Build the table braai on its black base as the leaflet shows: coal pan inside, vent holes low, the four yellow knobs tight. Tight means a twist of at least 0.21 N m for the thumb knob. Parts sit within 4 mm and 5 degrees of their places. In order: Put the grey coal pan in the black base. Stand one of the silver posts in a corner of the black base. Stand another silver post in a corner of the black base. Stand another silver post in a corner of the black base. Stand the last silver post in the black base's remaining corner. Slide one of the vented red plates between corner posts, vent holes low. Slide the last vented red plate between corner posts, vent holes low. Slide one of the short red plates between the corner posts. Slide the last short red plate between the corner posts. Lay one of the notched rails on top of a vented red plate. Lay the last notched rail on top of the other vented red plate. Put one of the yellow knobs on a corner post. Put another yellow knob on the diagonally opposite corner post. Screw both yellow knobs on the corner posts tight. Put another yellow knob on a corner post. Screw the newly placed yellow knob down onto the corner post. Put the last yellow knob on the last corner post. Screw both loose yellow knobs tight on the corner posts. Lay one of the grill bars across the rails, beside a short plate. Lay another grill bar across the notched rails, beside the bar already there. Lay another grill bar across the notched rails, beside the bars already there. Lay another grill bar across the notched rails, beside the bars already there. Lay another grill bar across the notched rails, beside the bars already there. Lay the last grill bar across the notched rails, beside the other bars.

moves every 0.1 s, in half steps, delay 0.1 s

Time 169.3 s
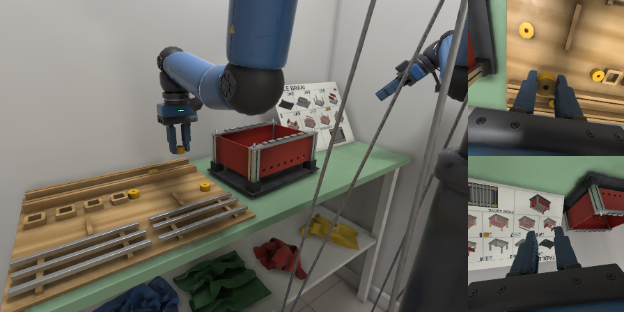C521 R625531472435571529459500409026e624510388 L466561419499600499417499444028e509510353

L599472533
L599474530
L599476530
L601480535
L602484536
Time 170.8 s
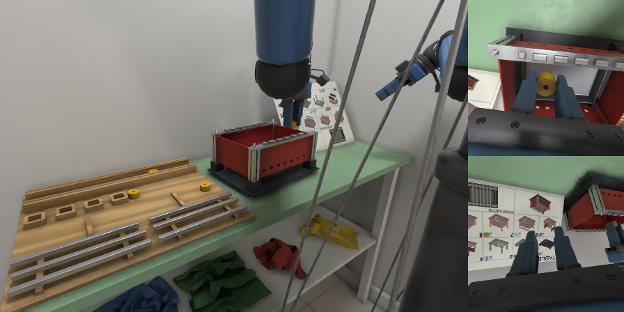C521 R625531472435571529459500409026e624510388 L547550446499600500417499444028e524506371

L584496526
L564496521
L534498511
hold
L500500500
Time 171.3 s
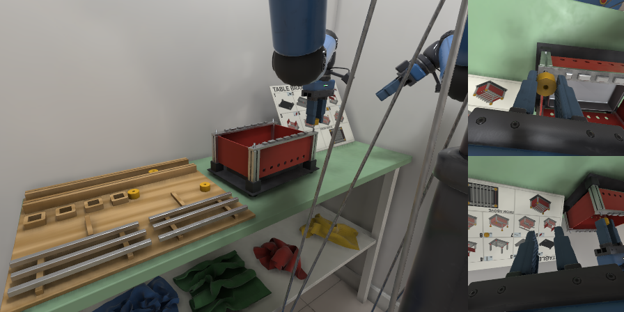C521 R625531472435570529459500409026e624510388 L566549452500600500417500444028e532501380

hold
hold
L501506499
L501512499
L501516499
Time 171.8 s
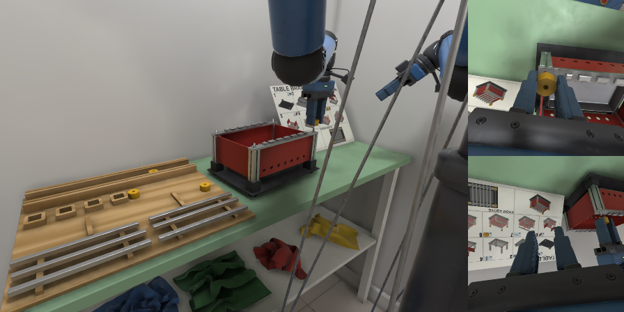C521 R625531472435570529459500409026e624510388 L566550452500600500417500444028e532501380

L500516500
L499516499
L499516499
hold
L500502500
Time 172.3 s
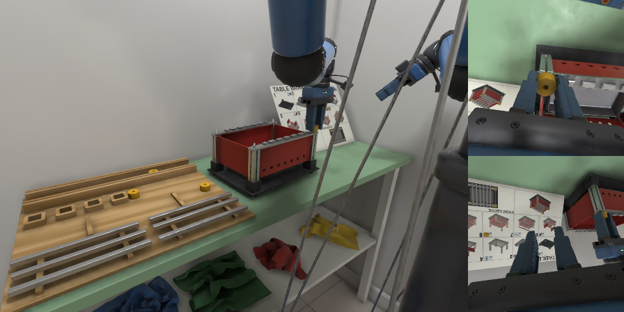C521 R625531472435570529459500409026e625510388 L566554452500600500417500445028e532502380

hold
hold
L500502500500500500510
hold
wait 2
L500486500
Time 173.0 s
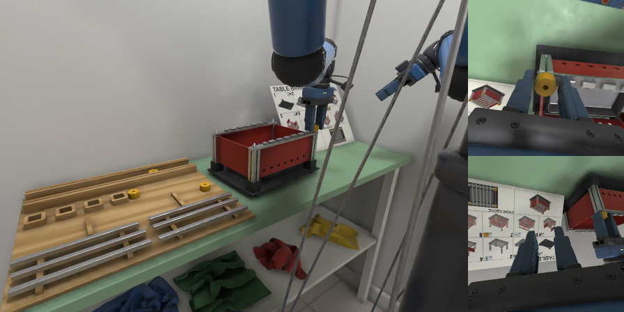C521 R625531472435570529459500409026e624510388 L566554452500600500417500445038e532502380

L499460499
L489450497500500500504
L475462497
L452480495
L425494491
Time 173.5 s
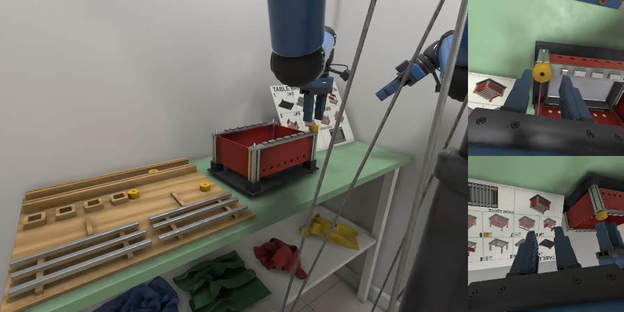C521 R625531472435570529459500409026e624510388 L565547451500600500417500445042e531502380

L407502489
L397506488
L394506488
L394504488
R490502496499496496516 L395504490
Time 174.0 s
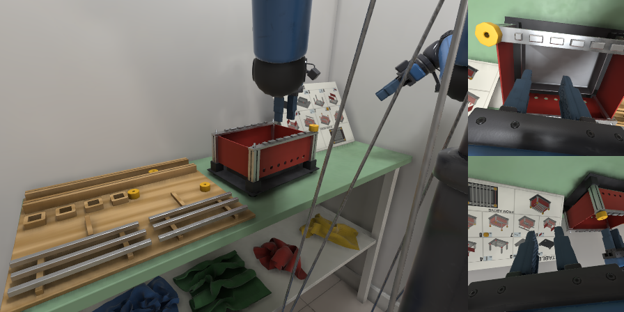C521 R625531472435570529459500409026e624510388 L541546449500600500417500445042e522506373

R474506489496488490500 L395506490
R457512483494480486500 L394506488
R446514478494476480500 L394504488
R442514476496474479500 L394504488
R440514475496474479500 L394506488
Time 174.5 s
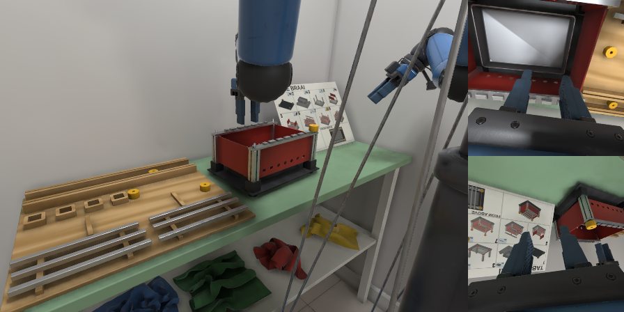C521 R616533469440578518472500404042e622510387 L509547445501600500417500445042e514507368

R442512476496474479500 L394508488
R442512479500474477500 L395512490
R443514481504474479500 L398522489
R445514479503474480500 L402536491
R445512479501474479500 L407548489
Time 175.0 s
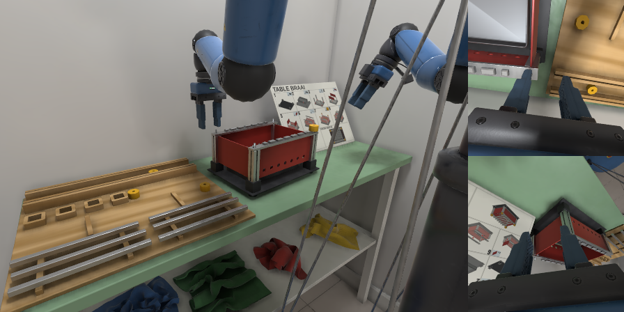C521 R600537463456590504497503400042e619510385 L480551442501600500417500445042e506507368

R442512479503472477500 L411556491
R443512481504474479500 L414560494
R445512482504474479500 L415562492
R445514482504474479500 L415562492
R443512481504474479500 L415562492
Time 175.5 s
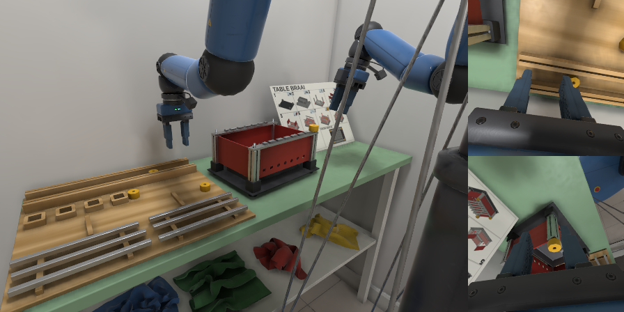C521 R584541457476597498523503403042e616510385 L455566439501600499417500445042e497504372

R445510482504474479500 L425554494
R443512483504474479500 L441542495
R450510485506478483500 L462526496
R463506489507482487500 L484510499
R479504493504488493500
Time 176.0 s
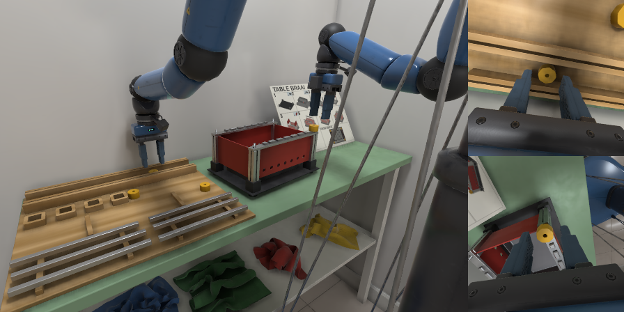C521 R569544452497600499546500411042e611510388 L437580437501600499417500445042e486499379

R493502496
R499500499500500500500
hold
hold
R503514503
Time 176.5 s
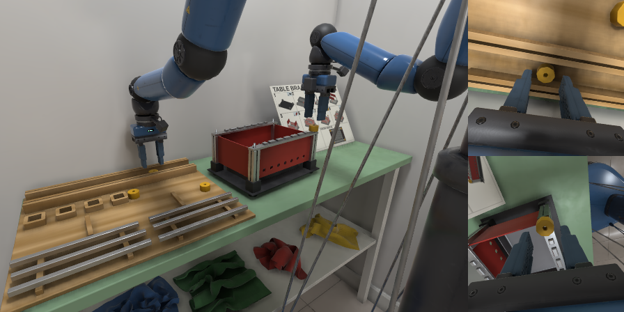C521 R566545452500600501551500414042e609509389 L437580437500600500417500445042e486498379

R504528504 L500504500
R504532501 L501520499
R503526500 L501536499
R500522500 L500538500
R499518501 L500530500
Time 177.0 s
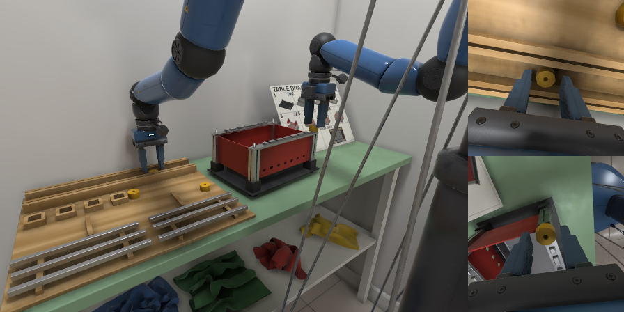C521 R566551452500600500550500414042e610510387 L437584437500600500417500445042e485497380

L500514500
hold
R501498499 L501500499
R501500499500500500460 L501500499500500500460
R501500499500500500460 L501500499500500500460
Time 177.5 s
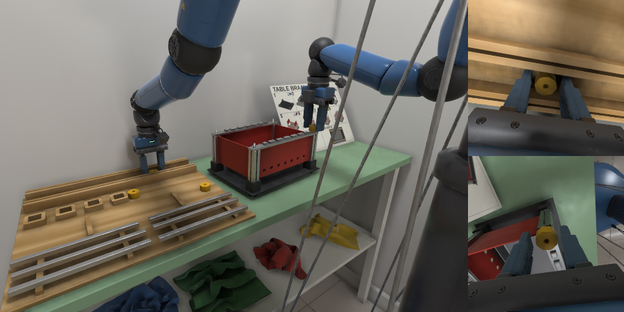C521 R566554452500600501550500414042e611510387 L437588437500600500417500445042e483496382

R500500500500500500460 L500500500500500500460
hold
R500498500500500500464 L500498500500500500470
R500498500 L500498500
L500494500
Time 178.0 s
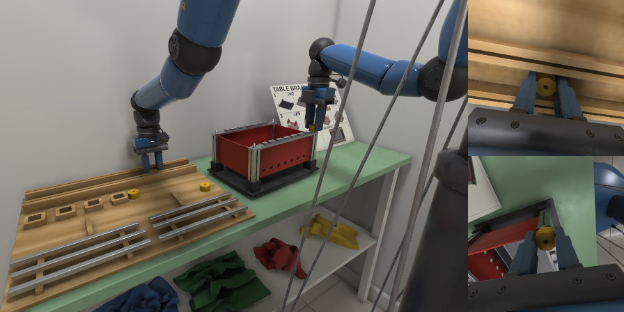C521 R566554452500600500550500414028e611510387 L437588437500600500417500445029e483496382

L500472500
L501450499500498500500
L508442500500494500500
L517444503500488500500
L530456507500482500500
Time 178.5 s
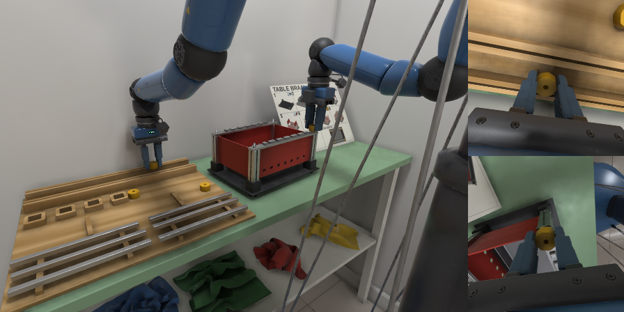C521 R566554452500600500550500414028e611510387 L437580437500600500418500443028e487499378

L540468508500474500500
L548470508500468500500
L552468509500466500500
L552468509499466499500
L552468509500466497500
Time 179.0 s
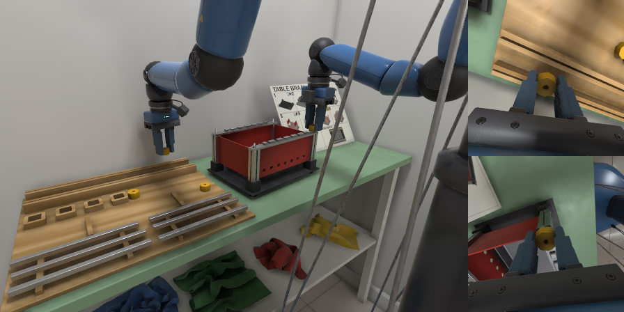C521 R566554452500600500550500414028e611510387 L447570439499600500433499426028e494503374

L551466511501466499500
L552468509500466500500
L552468509499466499500
L551468508499466499500
L552468509500466500500
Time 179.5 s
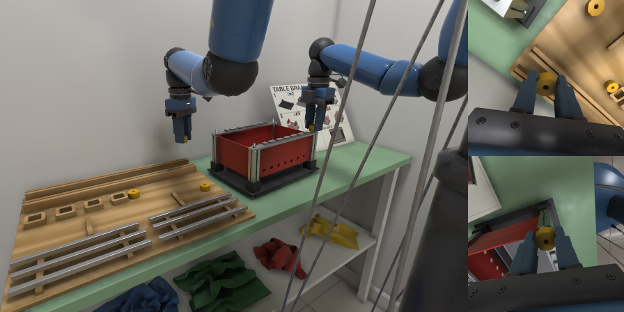C521 R566554452500600500550500414028e611510387 L463560442500600500463500407028e501505372

L551468511500466500500
L551468511500466500500
L552470509501466499500
L551474508500466497500
L550482510499466499500
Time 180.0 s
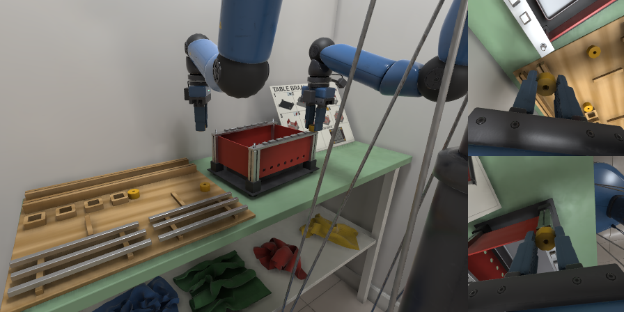C521 R566554452500600500550500414028e611510387 L476552445499600500493500400028e505506371

L544490510500470500500
L534496505500478500500
L518498501500488500500
hold
hold
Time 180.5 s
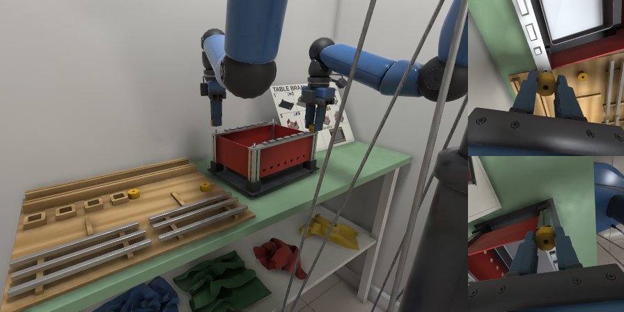C521 R566554452500600500550500414028e611510387 L488549447500600500520500402028e508506372

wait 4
R500496500
hold
hold
L501504501
L501512501
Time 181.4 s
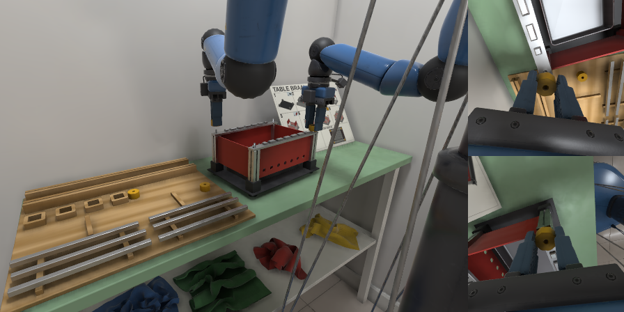C521 R566554452500600500550500414028e611510387 L488549447500600500520500402028e508506372

R501500499 L503516500
L501518499
L500516500
L500514500501500499510
L500510500501500499509
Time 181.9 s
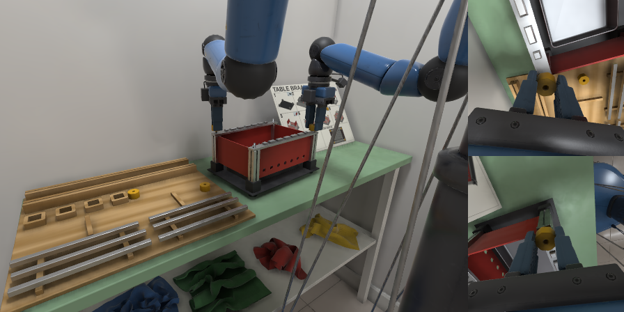C521 R566554452500600501550500414028e611510387 L488553447500600500520500402028e508506371

hold
hold
hold
hold
L500498500
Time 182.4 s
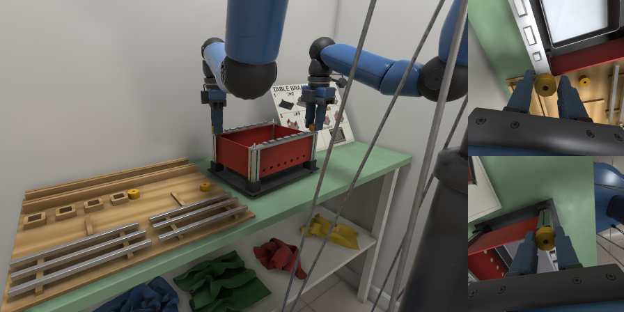C521 R566554452500600501550500414028e611510387 L488554447500600500520500402037e508506371

L499496499
L497496497500500500463
hold
hold
hold
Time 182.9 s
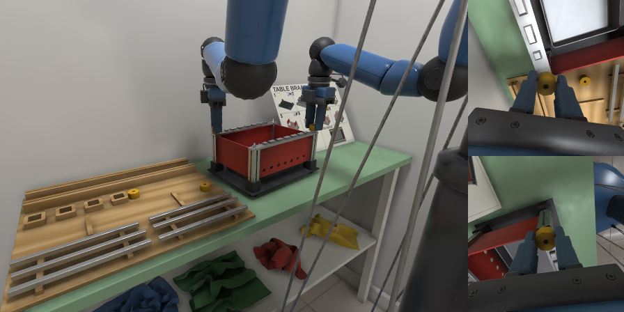C521 R566554452500600500550500414028e611510387 L488554447500600500520500402029e508506371

R500498500500506500500 L500500500499508501500
R500498500500544500500 L500500500499544501500
R500500500500584500500 L499500499500584500500
R500500500500602500500 L499500499500602500500
R500500500500604500500 L500500500501604501500
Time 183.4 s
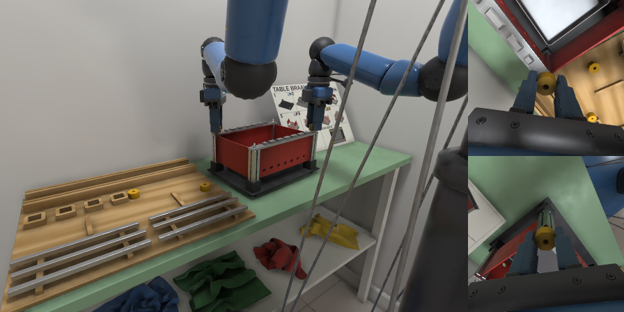C521 R566554452500600500510500400028e611510387 L487554447500600500476500403028e508506371

R500500500500604500500 L499500501501606501500
R500500500500604500500 L499500501500606500500
R500500500500606500500 L499500501500606500500
R500500500499606501500 L501500501501604501500
R500500500499604501500 L501500501503604500500
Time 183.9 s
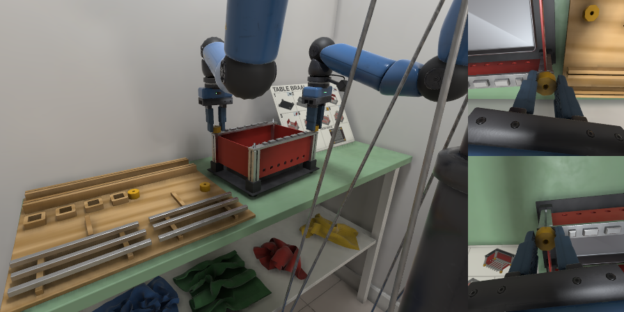C521 R566554452501600500421500439028e610510387 L487554447500600499405500468028e508506371

R500500500500604500500 L500500503501606499500
R500498500500606500500 L500500503501606499500
R500498500500604500500 L501500501503604500500
R500498500500604500500 L501500501503606500500
R500498500500606500500 L501500501501606499500
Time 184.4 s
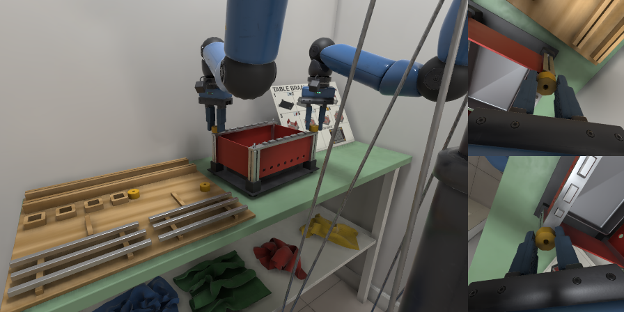C521 R566554452500600500406500533028e611510387 L487554447500600500422500563028e508506371

R500498500500606500500 L501500501501606499500
R500498500500604500500 L503500500501604499500
R500498500500604500500 L503500500501604499500
R501498499500606500500 L503500500501606499500
R501498499500606500500 L503500500501606499500
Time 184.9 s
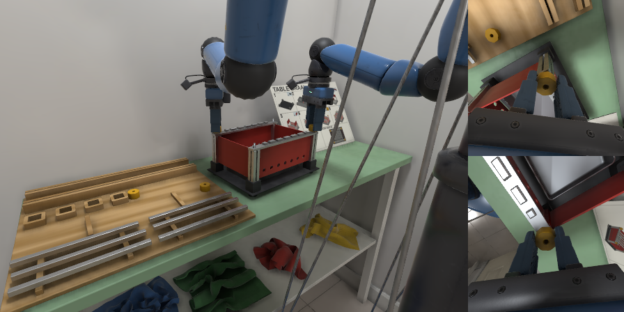C521 R566554452500600500478500598028e611510387 L487554447500600499512501599028e508506371

R500498500500604500500 L503500500501604499500
R500498500500604500500 L501500499501606499500
R500498500500598500500 L501500499501598499500
R500498500500560500500 L501500499501560499500
R500498500500520500500 L503500500499520499500
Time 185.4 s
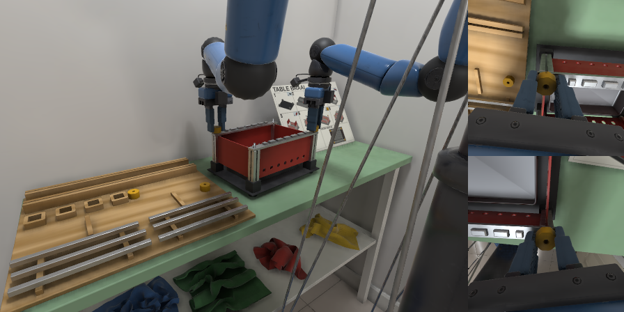C521 R566554452500600500566500575028e611510387 L487554447499600500587500549028e508506371

R501498499500504500500
L501500499
R500498500500500500510 L501500499501500499510
R500498500500500500509 L501500499501500499509
hold
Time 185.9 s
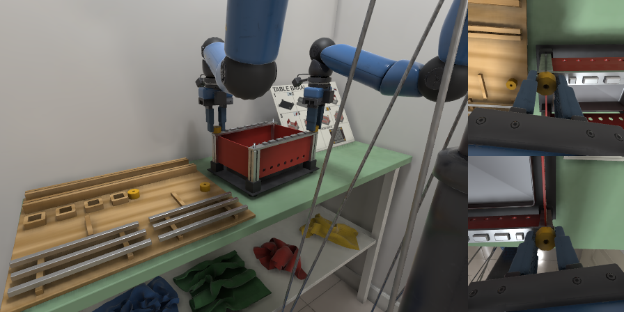C521 R566554452500600500569500573028e611510387 L487554447499600500589501546028e508506371

hold
hold
hold
R501500499500492500500 L500500500500492500500
R501500499500454500500 L500498500500454500500
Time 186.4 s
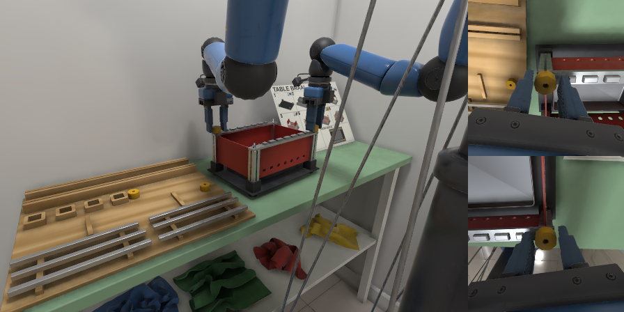C521 R566554452500600500568500573037e611510387 L488554447500600500589500546037e508506371

R500500500500412500500 L500498500500414500500
R500498500500394500500 L500500500500394500500
R500498500500392500500 L500500500500392500500
R500500500500392500500 L500498500500392500500
R500500500500392500500 L500498500500390500500
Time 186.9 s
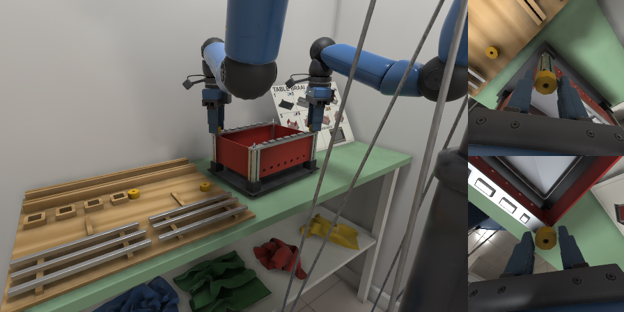C521 R566554452500600500489500599037e611510387 L487554447500600500523500597037e508506371

R500500500500390500500 L500500500500390500500
R501500499500390500500 L500500500500392500500
R501500499500390500500 L500500500500392500500
R500498500500392500500 L500500500500392500500
R500498500500392500500 L500498500500390500500
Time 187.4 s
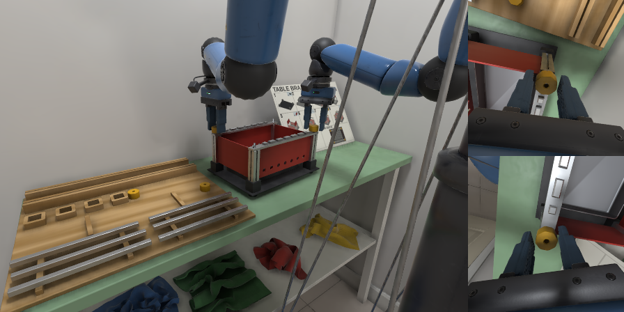C521 R566554452500600500408500540037e611510387 L487554447500600500427500569037e508506371

R500500500500392500500 L500498500500390500500
R500500500500392500500 L500500500500392500500
R500500500500390500500 L500500500500392500500
R500500500500392500500 L500498500500392500500
R500498500500392500500 L500498500501392499500
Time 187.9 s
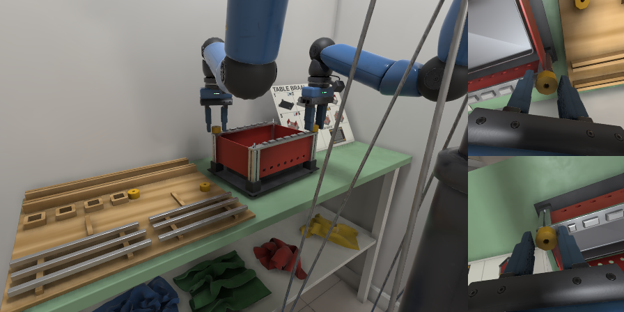C521 R566554452500600500414500449037e611510387 L487554447500600500402500482037e508506371

R500498500500390500500 L500500500501390499500
R500500500500392500500 L500500497500390500500
R501500499500392500500 L500500497500392500500
R501500499501390501500 L500500500500392500500
R499500499501390501500 L500500500500390500500
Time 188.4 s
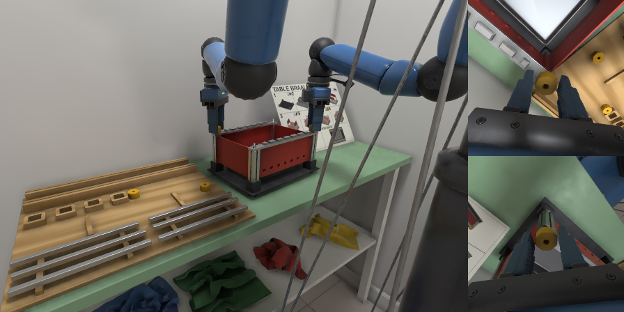C521 R566554452500600500510500401037e610510388 L487554447500600500476500403037e508506370

R500500500500392500500 L500498500500390500500
R500498500500392500500 L500500500500392500500
R500498500500390500500 L500500500500392500500
R500500500501390501500 L500500500500392500500
R500500500501392501500 L500498500500392500500
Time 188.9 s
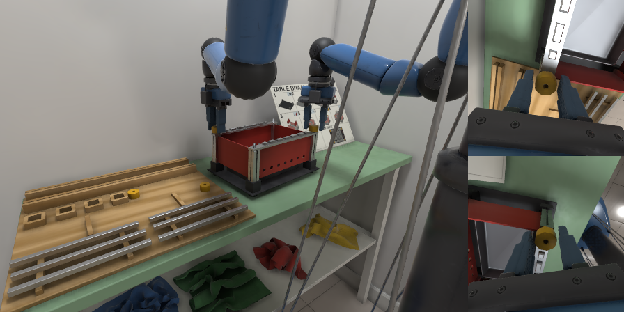C521 R566554452500600500591500460037e611510387 L487554447500600500572500431037e508506371

R500500500500392500500 L500498500500390500500
R500498500501398499500 L500498500500398500500
R500498500500438500500 L500500500500438500500
R500500500500480500500 L501500499500478500500
hold
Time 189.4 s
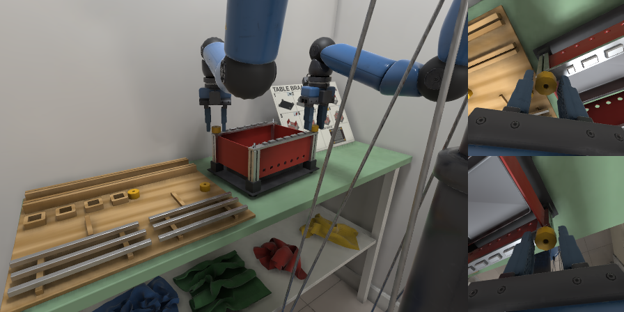C521 R566554452500600500593500537037e611510387 L487554447500600500600500504037e508506371

R500500497500500500463 L500500500500500500463
hold
hold
hold
hold
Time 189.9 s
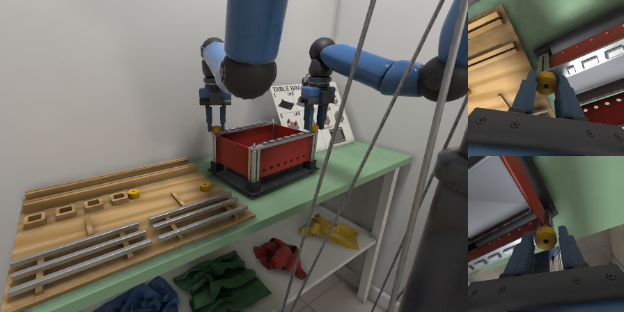C521 R566554452500600500593500537034e611510387 L487554447500600500600500505029e508506371

hold
R500500500500508500500 L500500500500508500500
R500500500500546500500 L500500500500548500500
R500500500500588500500 L501500499500588500500
R500500500500604500500 L501500499500604500500
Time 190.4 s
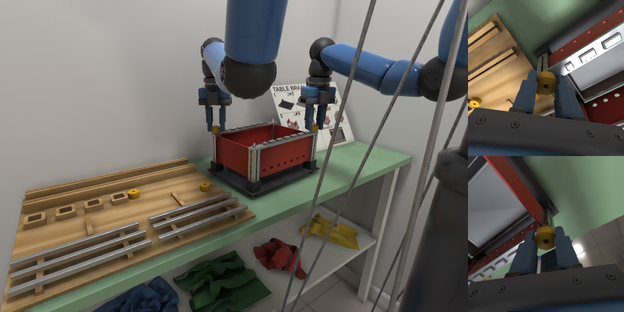C521 R566554452500600500599500514028e611510387 L487554447500600499598500479029e508506371

R501500501500608500500 L500500500500608500500
R501500501500608500500 L500500500500610500500
R500500500500610500500 L500500500501610499500
R500500500500610500500 L500500500501608499500
R500500500500608500500 L500500500500608500500
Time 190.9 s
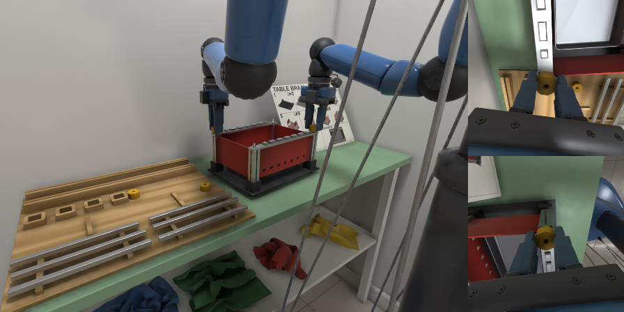C521 R566554452500600500562500421028e611510387 L487554447500600500532500405029e508506371

R500500500500608500500 L501500501500610500500
R500500500500610500500 L501500501501610499500
R501500499499610499500 L500500500501610499500
R501500499499608499500 L500500500501608499500
R501500499500608500500 L501500501500608500500
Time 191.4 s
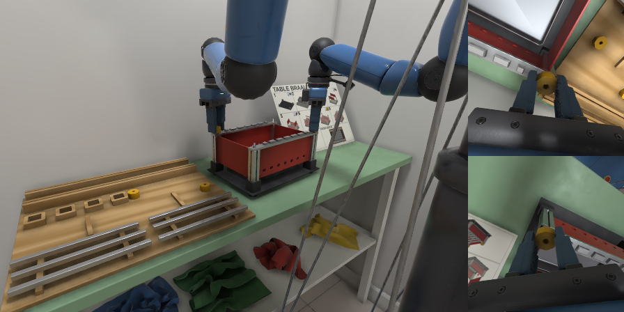C521 R566554452500600500473500404028e611510387 L487554447500600500442500418029e508506371

R501500499500608500500 L501500501500608500500
R500500500499610499500 L501500501501610499500
R500500500497610500500 L500500500501610499500
R501500499499610501500 L501500501501608499500
R501500499500608500500 L501500501500608500500
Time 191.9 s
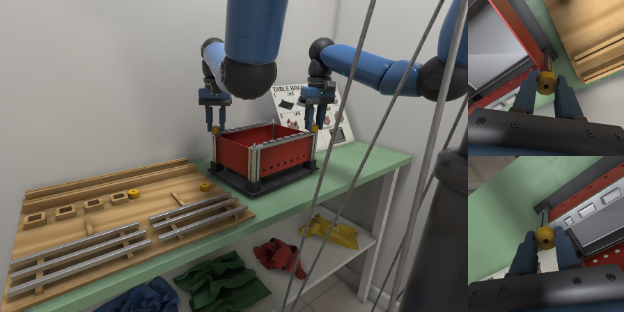C521 R566554452500600500401500485028e610510387 L487554447500600500402500519029e508506371

R500500500500608500500 L503500500500610500500
R500500500499608501500 L501500499501610499500
R500500500499610501500 L500500500501610499500
R500500500500610500500 L501500501499608499500
R500500500500610500500 L501500501500608500500
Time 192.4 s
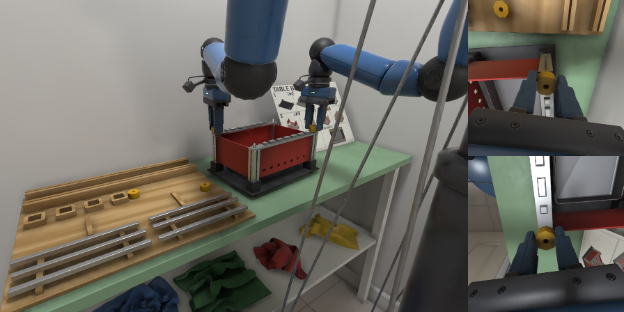C521 R566554452500600500438500578028e611510387 L487555447500600500468500595029e508506370

R500500500500608500500 L501500499500608500500
R500500500500608500500 L501500499500610500500
R500500500500610500500 L500500500500610500500
R500500500500610500500 L500500500500610500500
R500500500500602500500 L500500500500602500500
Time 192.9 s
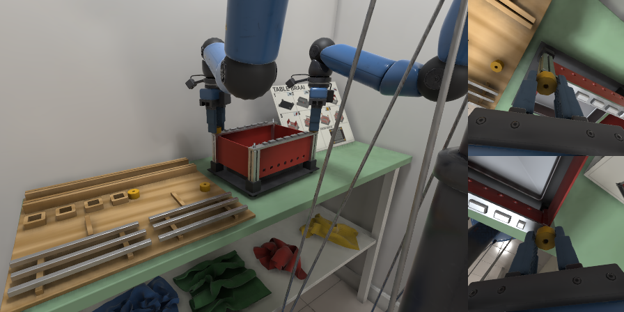C521 R566554452500600500537500593028e611510387 L487555447500600500566500575029e508506371

R500500500500562500500 L500500500500562500500
R500500500500520500500 L500500500500520500500
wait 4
R500502500
hold
hold
R500502500500500500510 L500500500500500500510
R500502500500500500509 L500500500500500500508
hold
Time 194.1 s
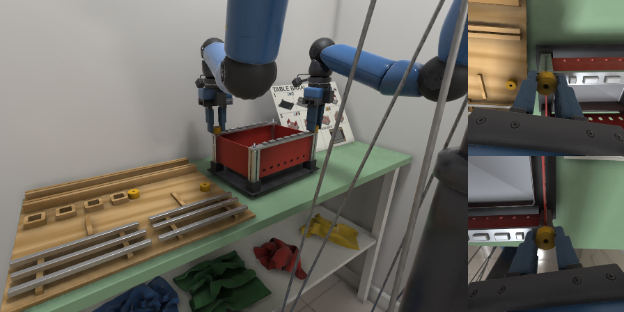C521 R566554452500600500568500573028e611510387 L487555447500600500589500546029e508506371

hold
hold
hold
R500500500500476500500 L500498500500476500500
R500500500501432501500 L500498500500432500500
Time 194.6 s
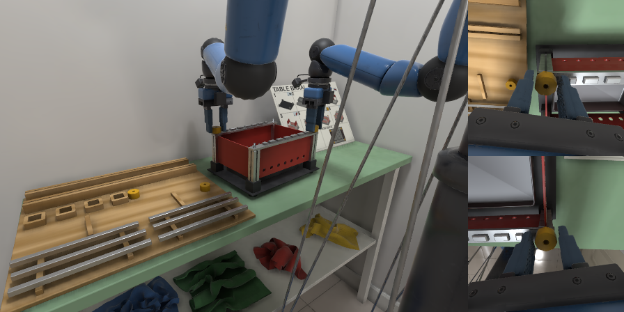C521 R566554452500600500566500575037e611510387 L487555447500600500588500548037e508506371

R500498500501402501500 L500500500500402500500
R501498499500392500500 L500500500500392500500
R500500500500390500500 L501500499500390500500
R500500500500390500500 L501500499500390500500
R500500500500392500500 L500500500500392500500
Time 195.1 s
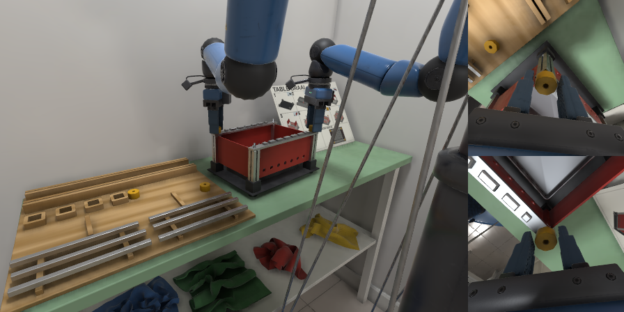C521 R566554452500600500488500599037e611510387 L487555447500600500522500597037e508506371

R500500500500392500500 L500498500500392500500
R500500500500390500500 L500498500500390500500
R500498500500390500500 L500500500500390500500
R500498500500392500500 L500500500499392499500
R500500500500392500500 L500500500499392499500
